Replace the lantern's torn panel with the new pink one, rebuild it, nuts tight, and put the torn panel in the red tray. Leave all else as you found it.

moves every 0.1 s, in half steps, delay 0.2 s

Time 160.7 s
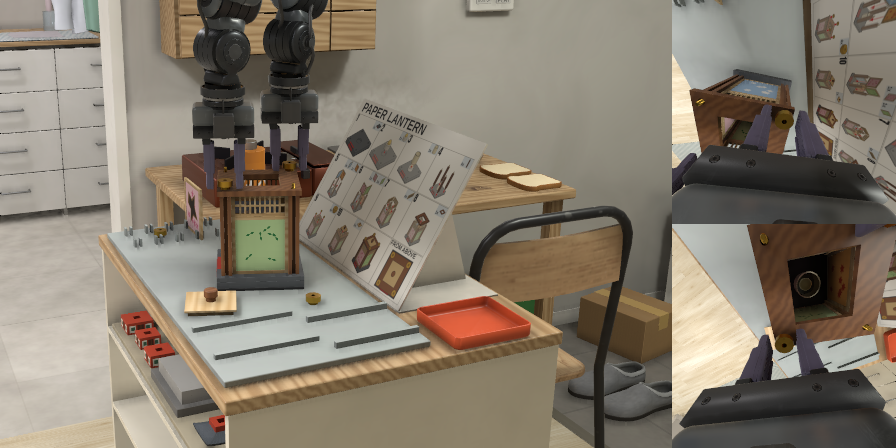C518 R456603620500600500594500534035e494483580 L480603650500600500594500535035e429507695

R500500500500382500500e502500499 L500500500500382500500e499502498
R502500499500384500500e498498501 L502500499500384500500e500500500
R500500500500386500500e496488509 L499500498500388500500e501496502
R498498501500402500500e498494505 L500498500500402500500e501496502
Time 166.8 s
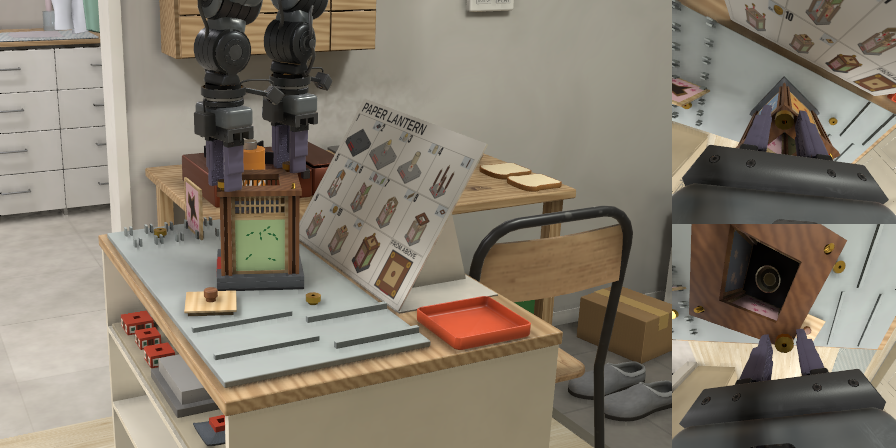C518 R456603620500600500580500440035e494484580 L480603650500600500580500440035e428507695

R500500500500382500500e503502496 L501500497500384500500e500500500
R500500500500384500500e500498500 L500500500500384500500e502500499
R500500500500384500500e500498500 L500500500500384500500e500502500
R500500500500382500500e500496500 L500500500500382500500e500498500
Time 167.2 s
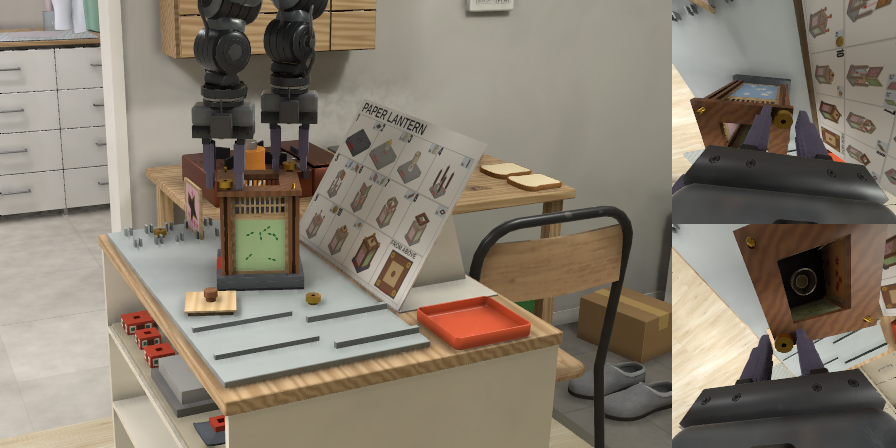C518 R456603620500600500599500513035e495484580 L480603650500600500599500513035e428507695

R499500498500384500500e502500499 L497502499500382500500e500500500
R500500500500384500500e502500499 L500500500500384500500e500500500
R500500500500386500500 L500500500500388500500e500498500
R500500500500402500500 L500498500500402500500e502496499
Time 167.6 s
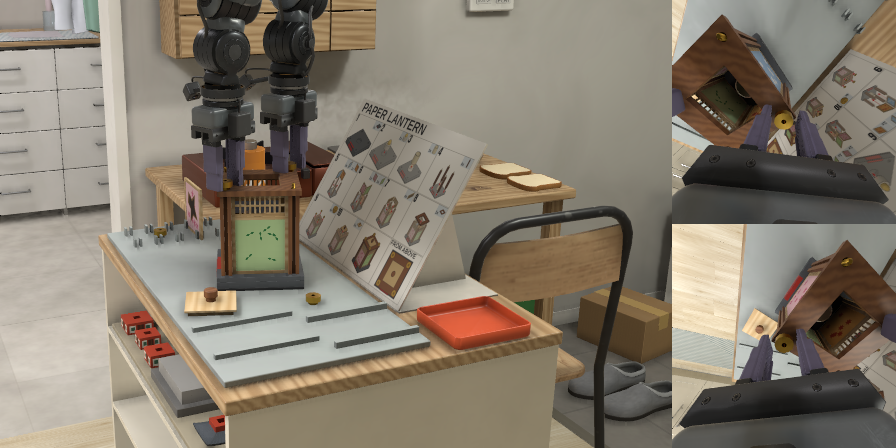C518 R456603620500600500552500585035e494484580 L480603650500600500552500585035e428507695

R501500502500424500465 L500500500500424500465
R500500500498456501500 L500500500500456500500
hold
hold
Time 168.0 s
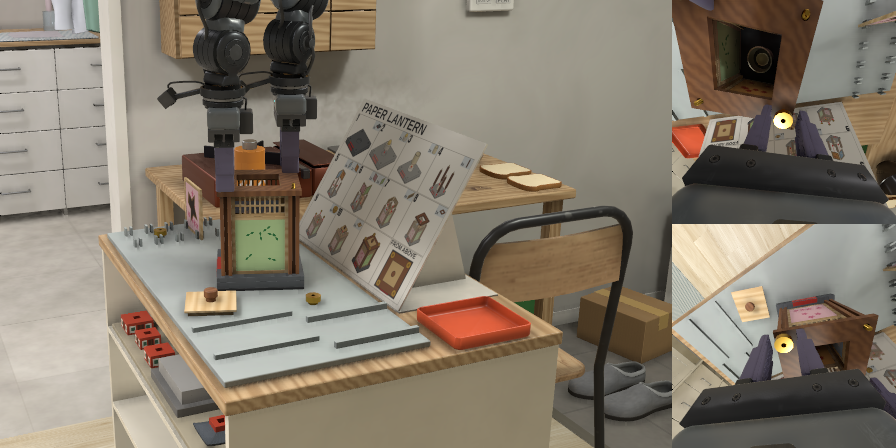C518 R456603620500600500482500598035e493479583 L480603650500600500482500598035e428507694

hold
hold
hold
hold
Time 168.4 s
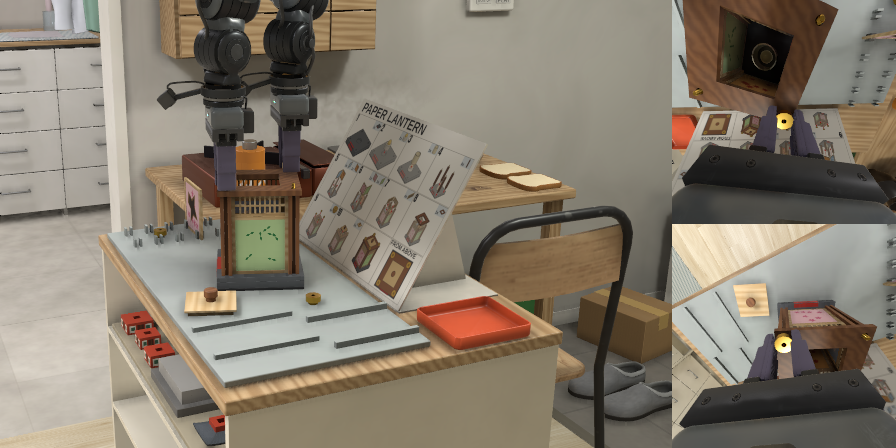C518 R456603620500600500475500597022e492479584 L480603650500600500475500597023e428508694

R500500500500530500500 L500500500500530500500
R498500501502564499500e521540465 L500500500500564500500
R500500500502590499500 L500500500500592500500
R501500502501608502500e518552460 L500500500500608500500e516468501
R501502502501616502500 L500500500500614500500
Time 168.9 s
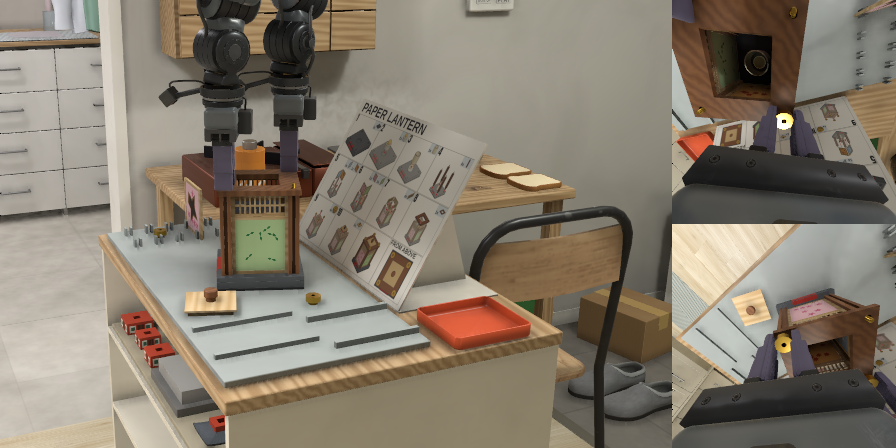C518 R456603619500600500508500600022e494483581 L480603650500600500508500600023e429507695

R500502500500616500500 L500500500500616500500
R500502500500616500500 L500500500500616500500e514468497
R500502500500618500500 L500500500500618500500
R500502500500618500500 L500502500501618502500
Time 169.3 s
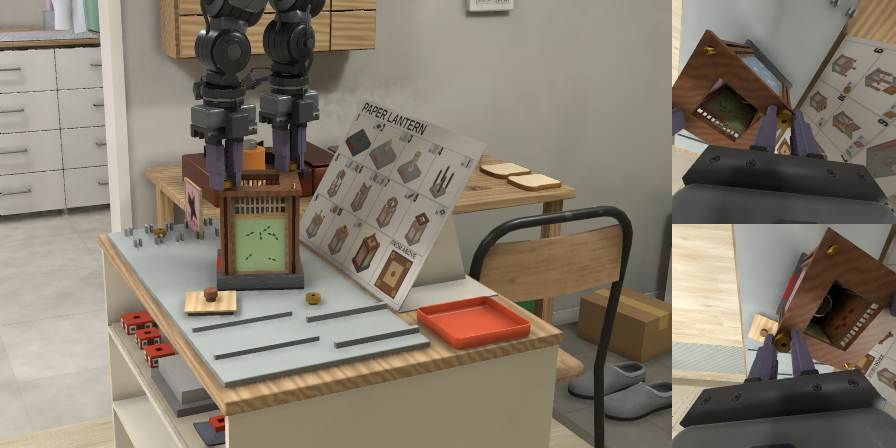C518 R456603620500600500581500559022e497493573 L480603650500600500581500559023e432500695

R500502500500616500500e499526485 L500502500501616502500e519464488
R500500500500616500500 L498502501500616500500
R500500500499616498500 L498502501500616500500
R498502501499616498500 L497502499502616499500e519464484
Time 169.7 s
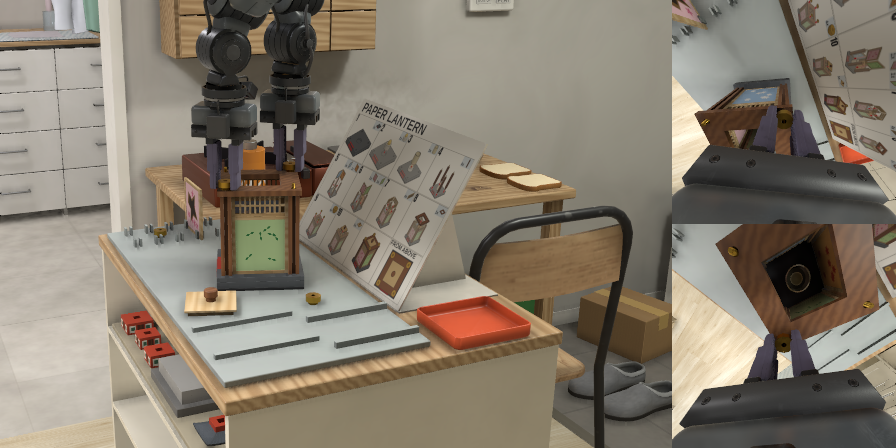C518 R456603620499600500593501463022e497502567 L480603650500600500593500463023e437491692

R500502500500616500500e496518491 L498502501502616499500
R500502500500616500500e501496502 L498502501501616502500e512480487
R500502500500616500500e500500500 L498502501501618502500e503500496
R500502500500616500500e501500502 L498502501502616499500e497502499
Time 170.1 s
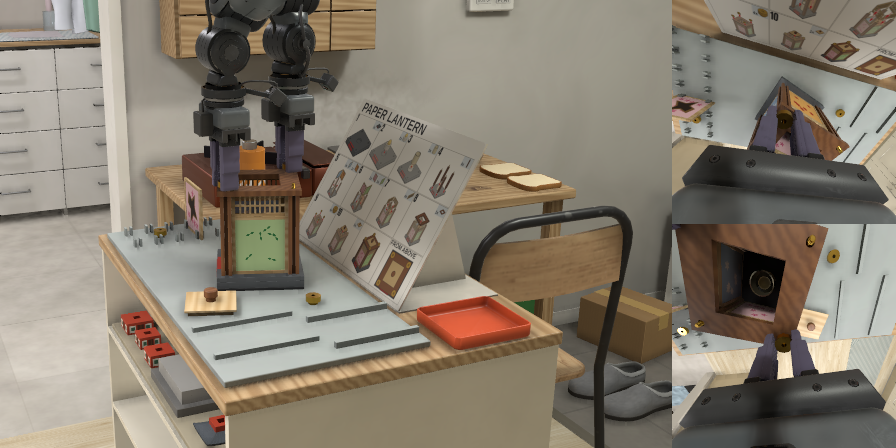C518 R456603620500600500530500405022e496506565 L480603650500600500530500405023e440484689

R500502500500618500500e500500500 L499502503502616499500e500502500
R500502500500618500500e500500500 L499502503502618499500e501500497
R500502500500620500500e499504498 L499502503500620500500e502500499
R500502500500622500500e500502500 L499502503500620500500e501500497
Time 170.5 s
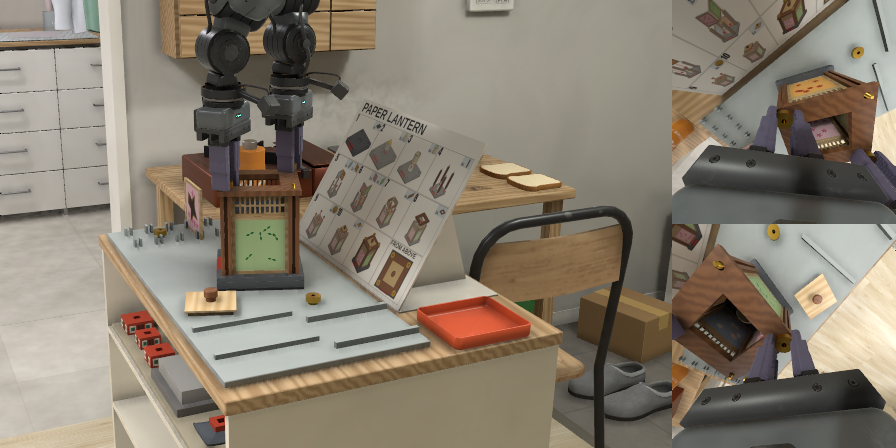C518 R456603620500600500447500415022e496506565 L480603650500600500447500416023e440484689

R498502501500620500500e501498502 L501502502502620499500e501500497
R500500500500618500500e500502500 L502500499502620499500e498500496
R499500498500616500500e501496502 L500500500500616500500
R500500500500600500500e500498500 L500500500500600500500e504492496
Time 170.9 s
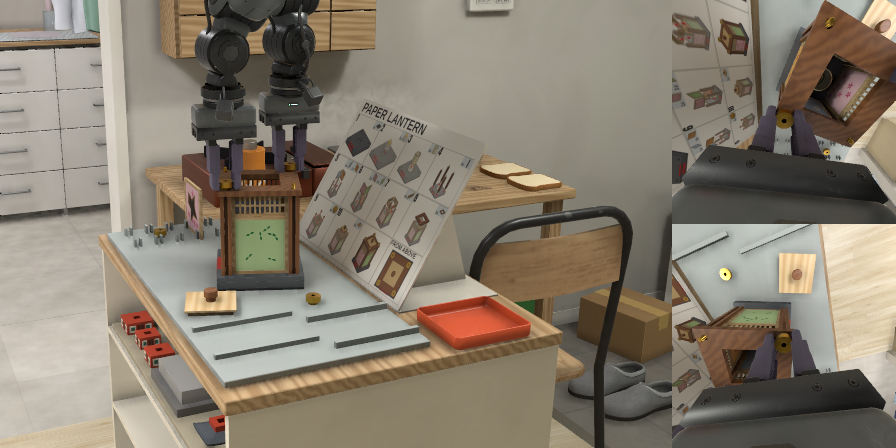C518 R456603620500600500402500478023e496506565 L480603650500600500402500478024e440484689

R500500500500578500500 L500500500500580500500
R500500500500546500500 L500500500500546500500
hold
R500500500500502500500
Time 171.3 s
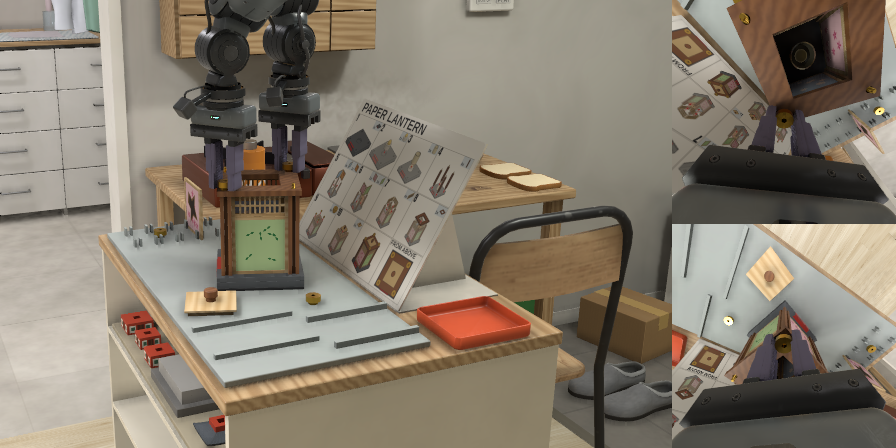C518 R456603620500600500411500545023e496507564 L480603650500600500411500545024e441482688

hold
R500500500500500500512 L499500498500500500512
hold
hold
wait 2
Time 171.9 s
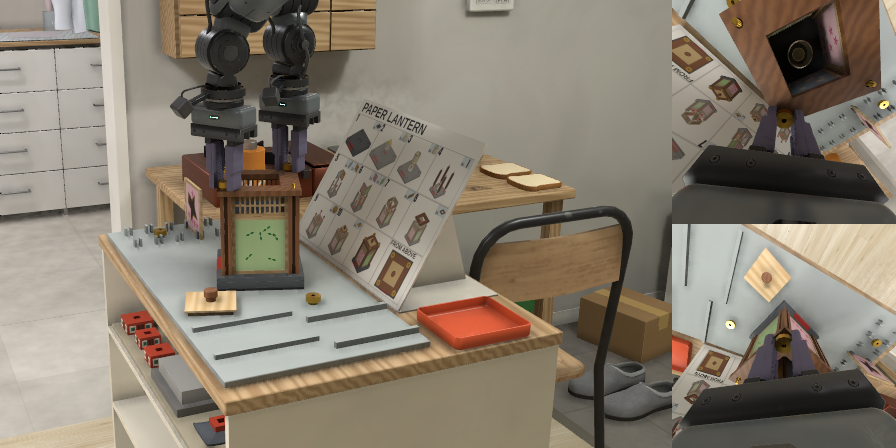C518 R456603620500600500411500546022e496507564 L480603650500600500411500546023e441482688

L500500500
R500498500 L501498502
R500488500 L501486502
R501474497500498500500e512470505 L498474501500496500500
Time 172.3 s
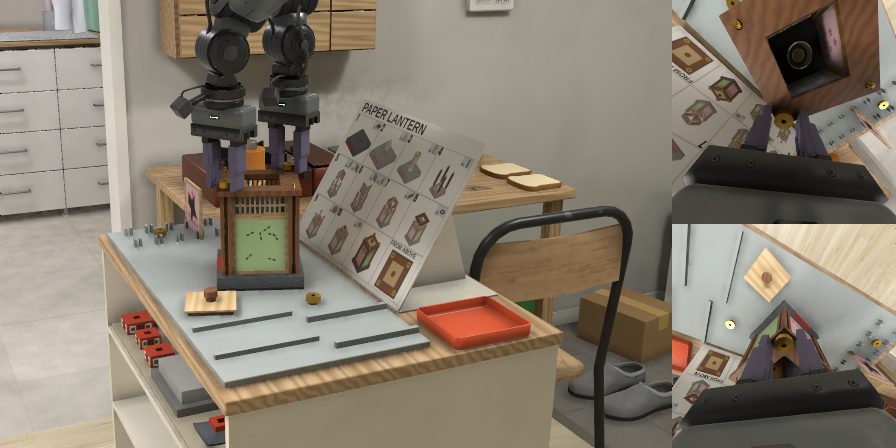C518 R456603620500600500411500546035e496507564 L480603650500600500411500546035e441482688

R504462489500486500500e521446505 L484462504500480500500
R509456478500474500500e523446493 L464458505500458500500
R514464462500456500500e526458471 L442468509500430500500
R520478447498442501500e526466458 L425482511498408501500
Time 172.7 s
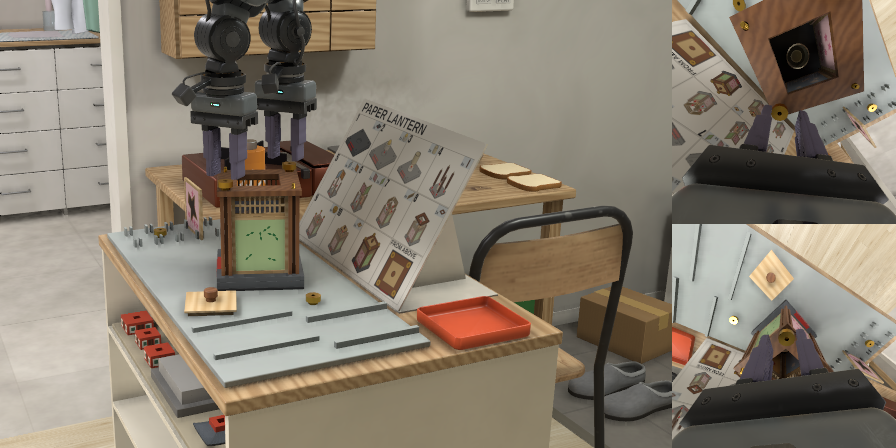C518 R457595617500600500407500537035e499498564 L476595651501600500405501531035e438477693

R522490446498434501500e523474453 L414490512498396501500
R525500452500430500500e519476457 L411492514501390502500
R528518466500430500500e512490465 L409494514501388502500
R533534481500430500500e504508473 L414498516500388500500
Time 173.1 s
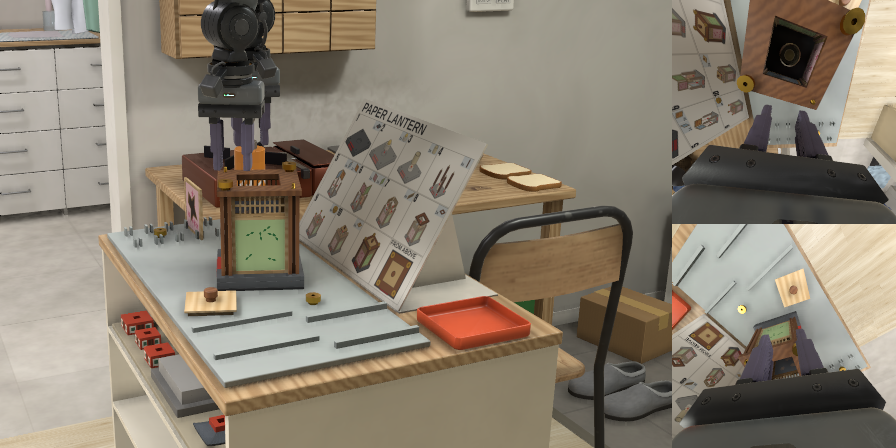C518 R461592607500600500400500496035e503493557 L461592653500600500406500467035e430479703

R535548494500430500500 L424512522500388500500
R538554499500430500500 L433530527500388500500
R538556501500430500500 L445548534500388500500
R538556501500430500500 L455562540500390500500
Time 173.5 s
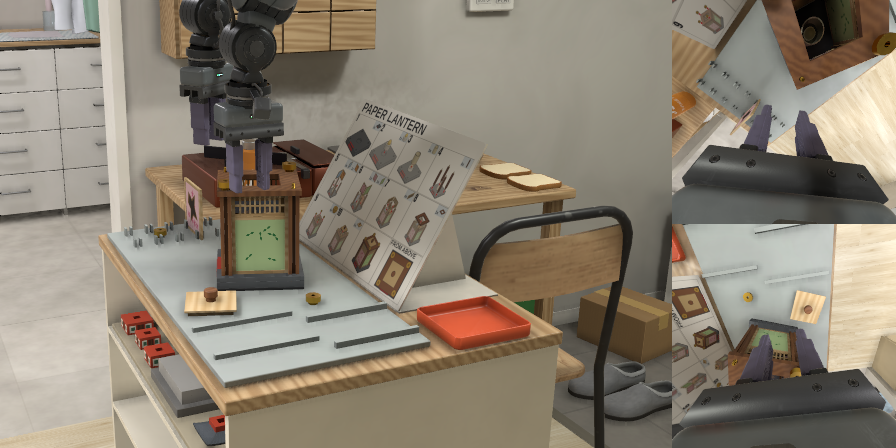C518 R468600604500600500416500446035e505494551 L443594657500600500463500407035e416485713

R538554501500430500500e496502518 L459568543500390500500e437542518
R537554502500430500500e493512513 L459570543500390500500e438538515
R539554503502430499500e492532497 L459570543500388500500e437540512
R536556500502430499500e488542490 L459570543500388500500e436538510
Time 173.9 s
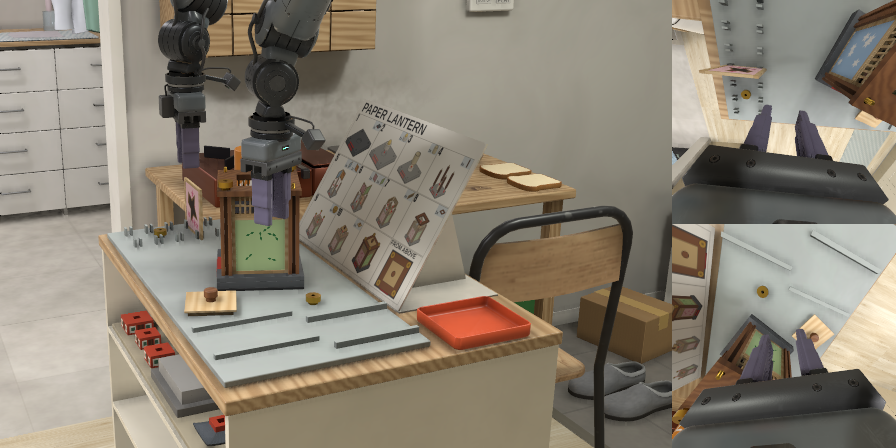C518 R477613604500600500455500410035e504495553 L433607666500600500546500411035e402495719

R538554501500430500500e487538497 L459568543500390500500e437536505
R537554502500430500500e487536500 L462566544500392500500e441532503
R537554502502432499500e485536501 L461566542500394500500e446532500
R534550501502438499500e484532504 L463562539501402497500e453528496
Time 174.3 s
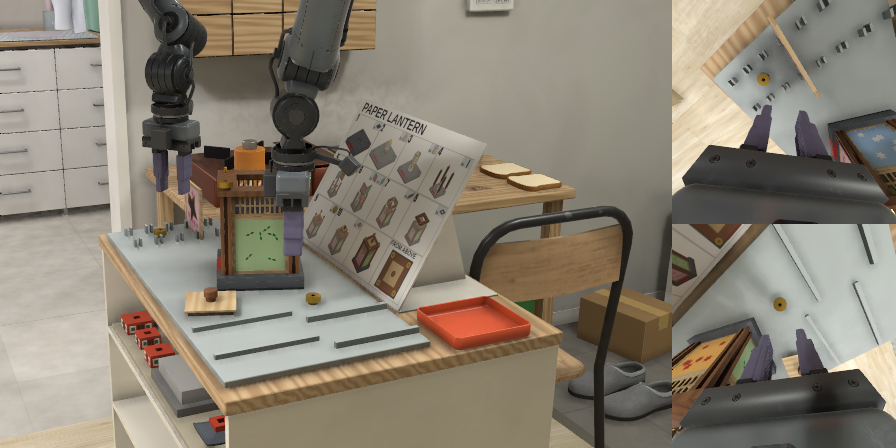C518 R486627604499600500514500401035e501505553 L423625677499600500599501485035e386506721

R525536501500454500500e487526500 L474546529501426497500
R515522499500470500500e490520498 L485528519500452500500
R509510500501484497500e496510497 L493512508500476500500
hold
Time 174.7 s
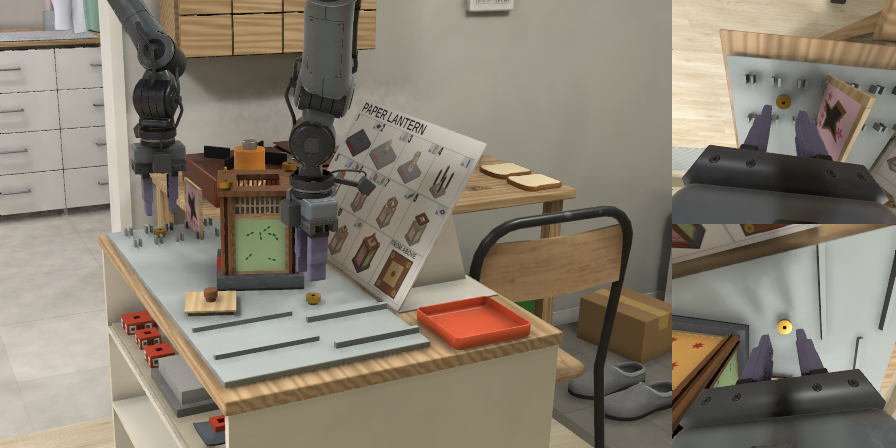C518 R492635604499600500548500412035e498511554 L417635683500600500591500542035e378510720

R498500501500500500500
L502500499
hold
hold
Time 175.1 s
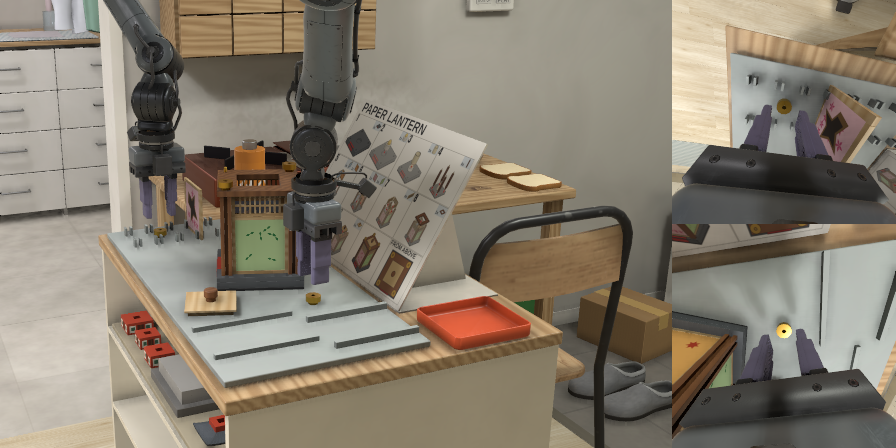C518 R492635604500600500550500413035e498511553 L416635684500600500589500545035e378511720

hold
R500508500 L500508500
R500518500 L500516500
R499526498 L500526500
R502530499 L500532500
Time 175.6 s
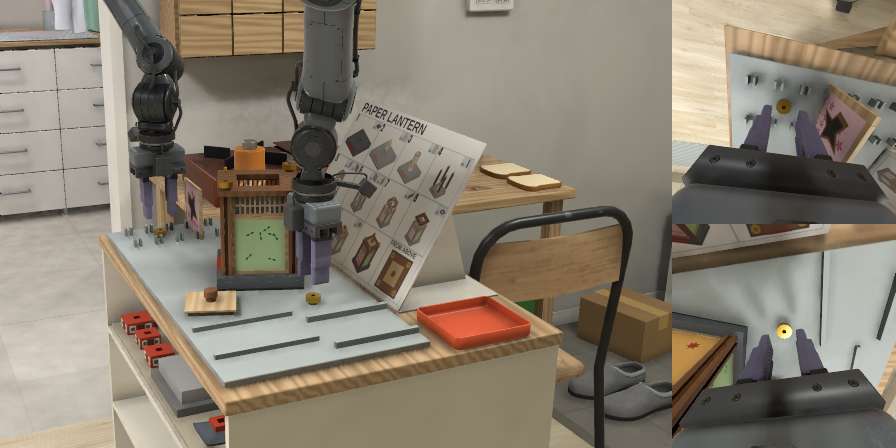C518 R492636604500600500550500413035e497512554 L416636684500600500590500545035e378511719

R500530500 L500530500
R500526500e485524501 L500526500
R498520501e487522496 L498520501
R499514498e491516496 L499512498
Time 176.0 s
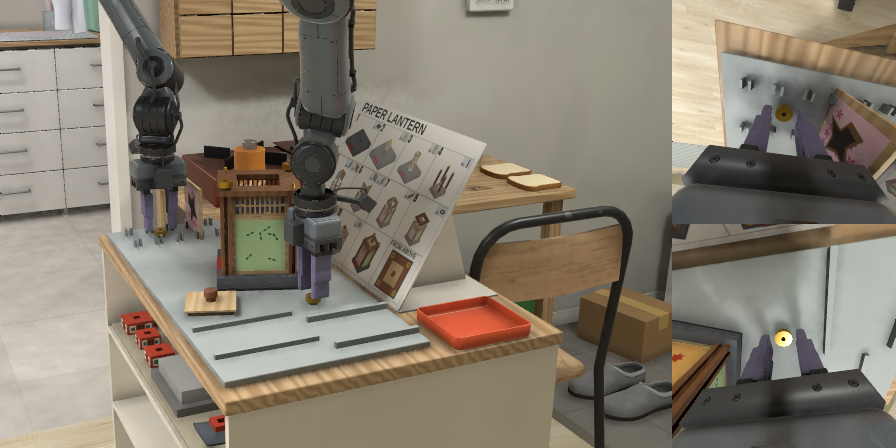C518 R492642604500600500550500413035e494516556 L416642683500600500590500545035e380515717

Re496508497
L501502502
R502500499
R502500499500500500465 L500500500500500500465
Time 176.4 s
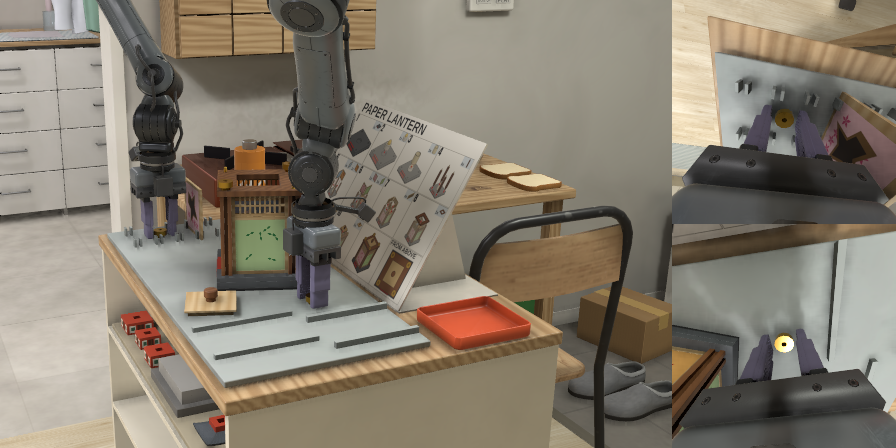C518 R492645604500600500550500413035e492520555 L416645683500600500590500545035e381517716

hold
R500500500
hold
hold
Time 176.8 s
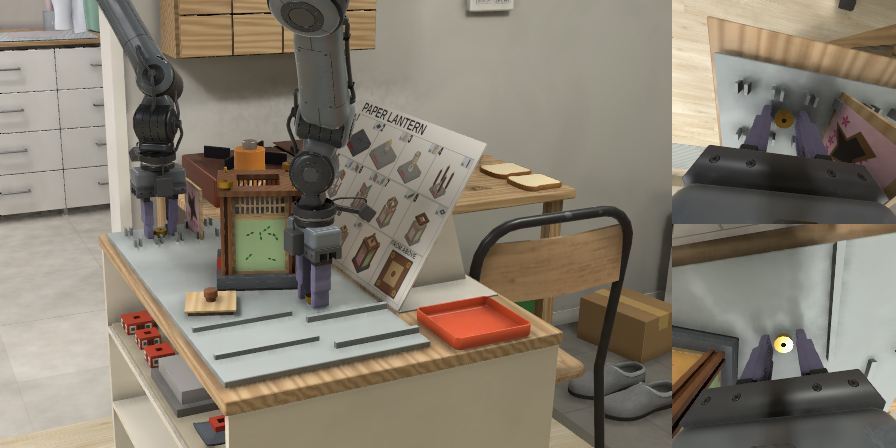C518 R492645604500600500550500413028e492520555 L416645683500600500590500545035e381517716

hold
hold
hold
R500492500 L500490500
R500478500500496500500 L502480499500498500500
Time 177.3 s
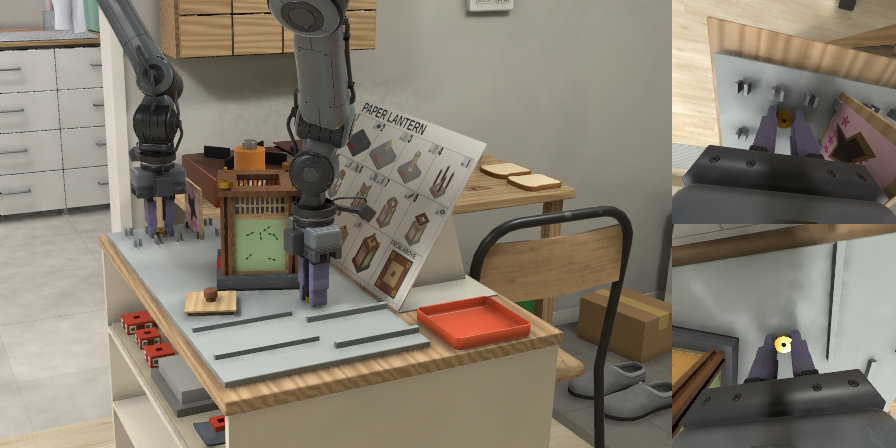C518 R492645604500600500550500413022e492520555 L416645684500600500589500545022e381517716

R501458502500478500500 L510460493500490500500
R501438502500456500500 L520442481500480500500
R502422499500430500500 L529430472500470500500
R501414497498408501500e533432490 L534426465500462500500e513480507
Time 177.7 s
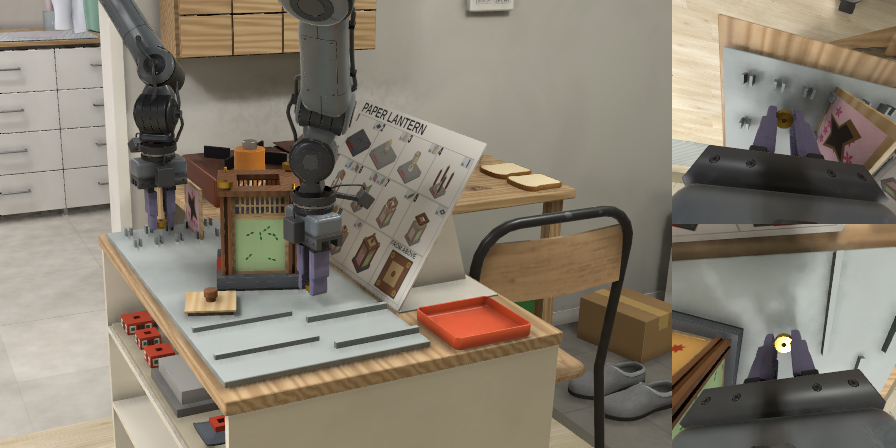C518 R492639604500600500560500420022e495516554 L417639682500600500587500549022e379514718

R499412498498400501500e529432487 L538422461500456500500
R500410500501398502500e526434489 L540420460498456501500
R500410500498396501500e522438482 L540420460499456503500
R501410502500396500500e517438489 L542422459501454502500
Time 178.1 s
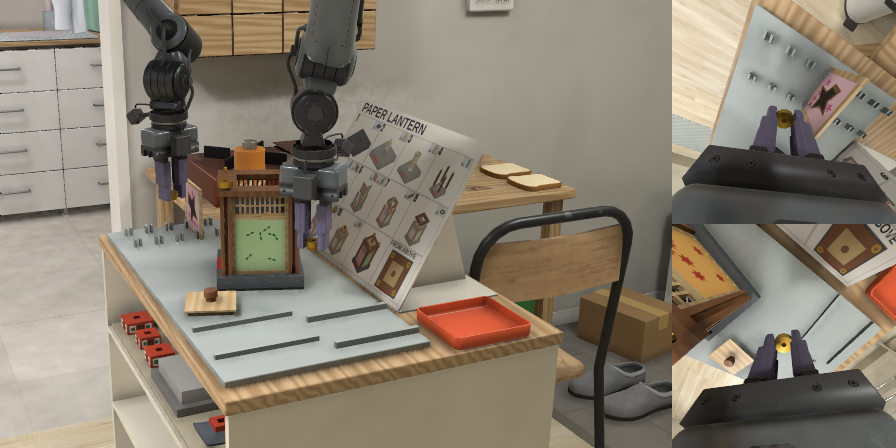C518 R492620604500600500597500476022e502501551 L425622674501600500569499573022e381510720

R498414505500396500500e513430500 L545430455500454500500
R496422511498396501500 L549436451500456500500
R486444530498396501500 L554448444501456502500e587486477
R477464547500398500500e490472547 L561458438500454500500e608466470
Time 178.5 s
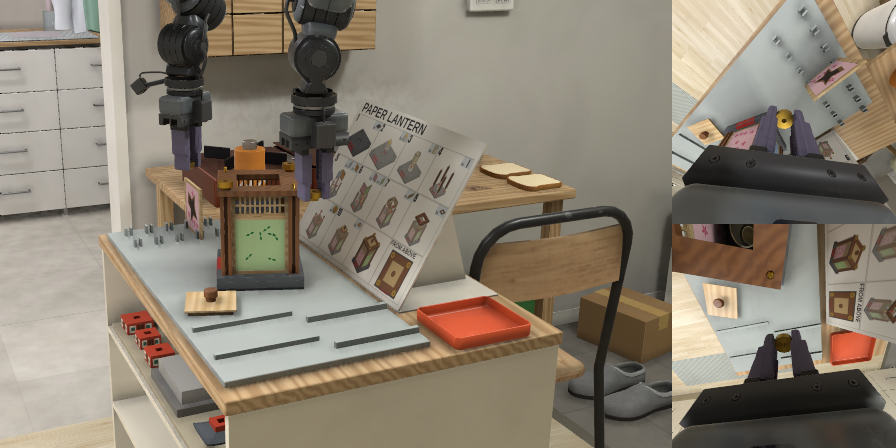C518 R492600605500600501585499553022e507486549 L435606665501600500540500592022e389509719

R471482564500402500500e485494559 L562464440500456500500e610454465
R467496568498410501500 L554468444498460501500e597452460
R472498556500430500500 L542476459498470501500e564468468
R482500536500454500500 L527486473500480500500
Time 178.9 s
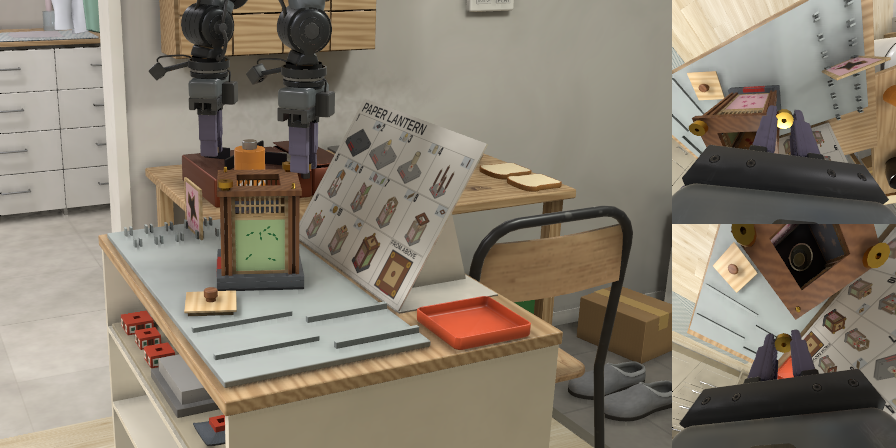C518 R486593616500600500525500597022e505478558 L447596652500600500508500600022e410503712

R492500515500478500500 L512494485500490500500
hold
hold
hold
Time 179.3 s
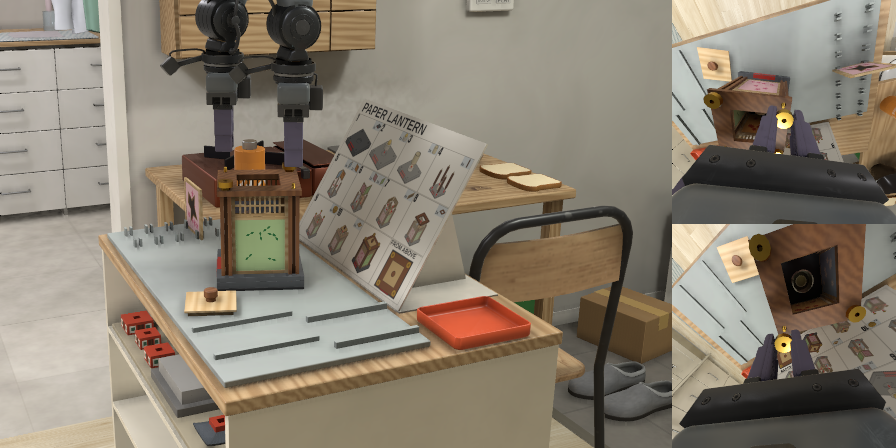C518 R483593623500600499496501600022e501477569 L452593647500600500495500600022e420499707

hold
R500508500 L500508500
R500518500 L500516500
R500528500 L499526498
R500530500 L501530497
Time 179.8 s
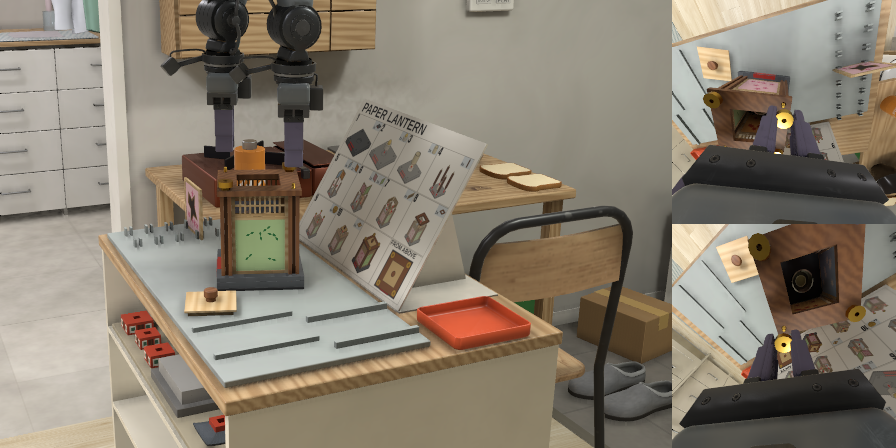C518 R483594623500600500496500600022e501477569 L453594647500600500496500600022e420499707

R498526501 L500526500
R500520500 L500520500
R500514500 L500514500
R502508499 L500508500
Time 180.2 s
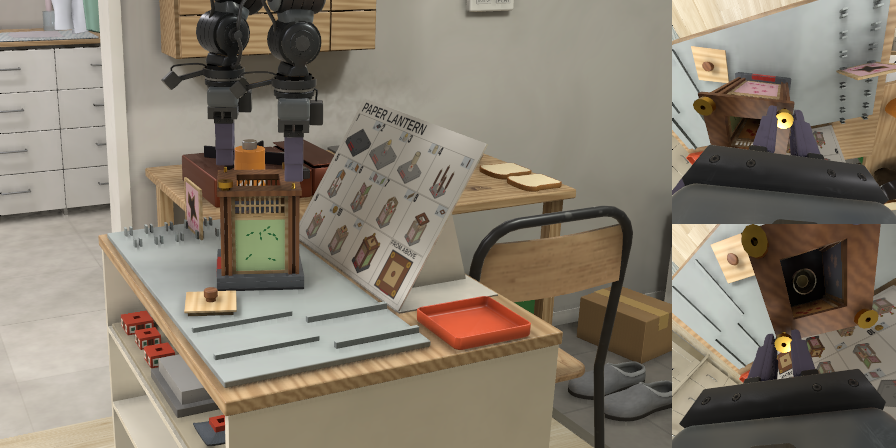C518 R483600623500600500496500600022e500482570 L453600647500600500496500600022e420503705

hold
R500502500
hold
hold
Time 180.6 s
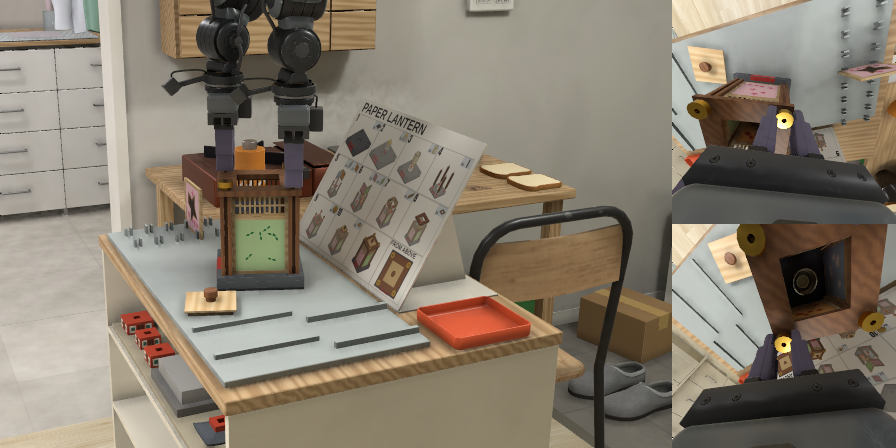C518 R483602623500600500496500600022e500483570 L453602647500600500496500600022e419503705

R500502500500530500500 L500502500500530500500
R500502500502564499500 L500502500500564500500e511484499
R500502500502590499500 L500502500500592500500
R500502500500608500500 L500502500500608500500
R500502500500618500500 L500502500500616500500e520472495
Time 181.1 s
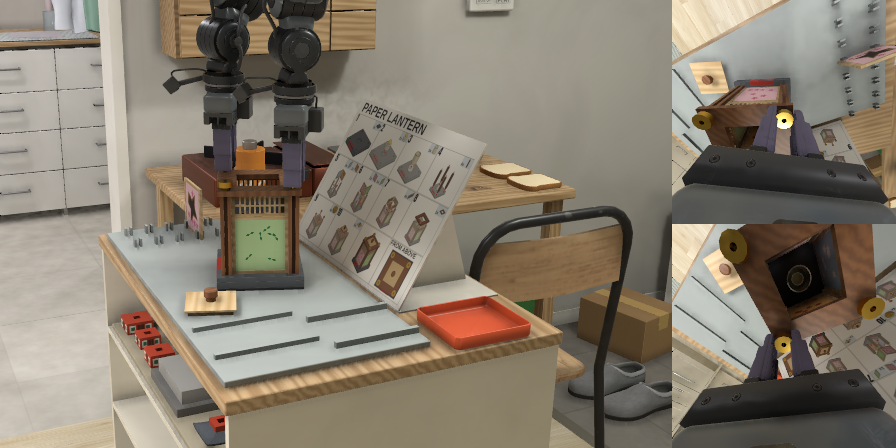C518 R483602623500600500519500598022e500485569 L453602647500600500519500598022e421502705

R500502500502618499500 L500502500500618500500
R500502500502618499500 L500502500500618500500
R500502500500618500500 L500502500500616500500e521470489
R501502502500618500500 L500502500500616500500
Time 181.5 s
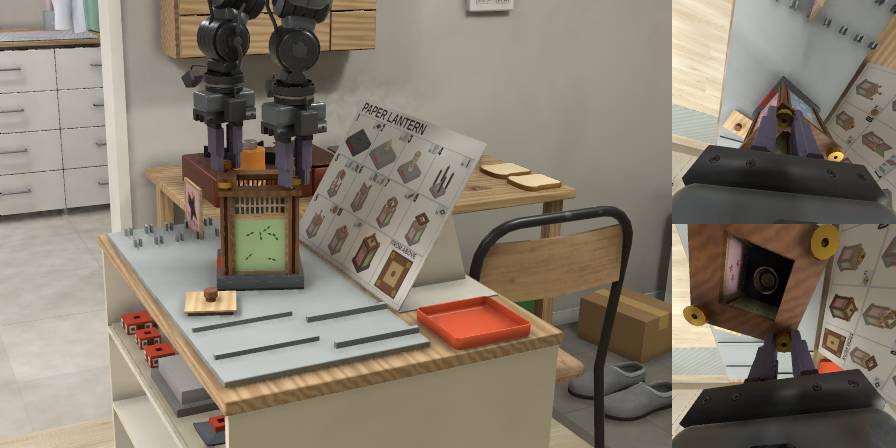C518 R483602623500600500591500541022e501495562 L453602647500600500591500540022e425495704

R501502502500618500500 L500502500500616500500
R500502500500618500500 L500502500500616500500e521470487
R500502500500618500500 L500502500500618500500
R500502500500618500500e493526490 L500502500500618500500e508488494
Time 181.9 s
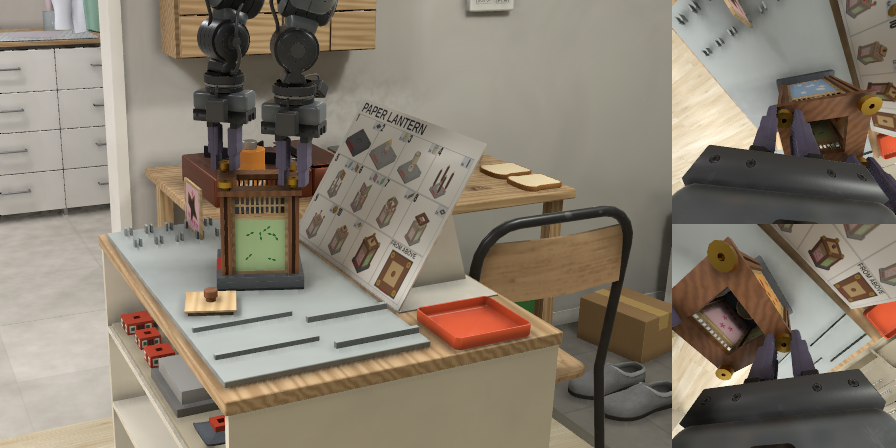C518 R483602623500600500594500465022e500501559 L453602647500600500594500465022e429490702

R500502500500616500500e496508497 L500502500499616498500e499504503
R500502500500616500500e500500500 L500502500499616498500e498502501
R500502500500616500500e498502501 L500502500500616500500e499508503
R500502500500618500500e501498502 L500502500500616500500
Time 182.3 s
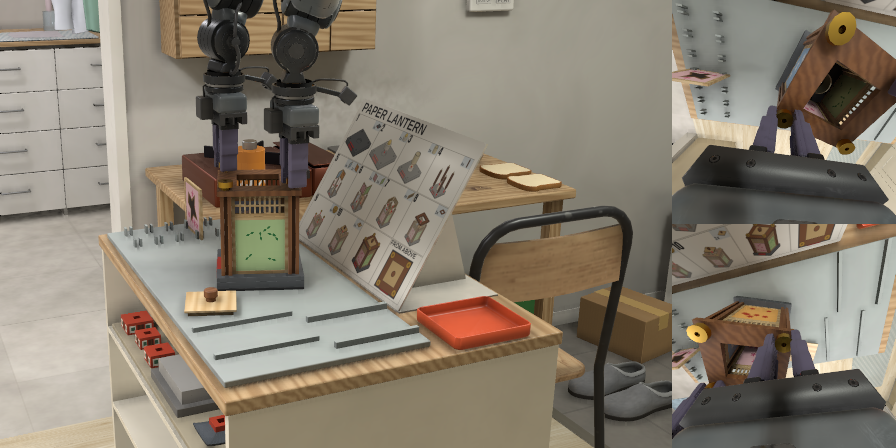C518 R483602623500600500532500405022e499506557 L453602647500600500532500405022e431486701

R500502500500618500500 L500502500500616500500e500502500
R500502500500616500500e498502501 L500502500500618500500
R500502500500616500500e501498502 L500502500499618498500e497502499
R500502500500616500500e501500502 L500502500500616500500e494508501
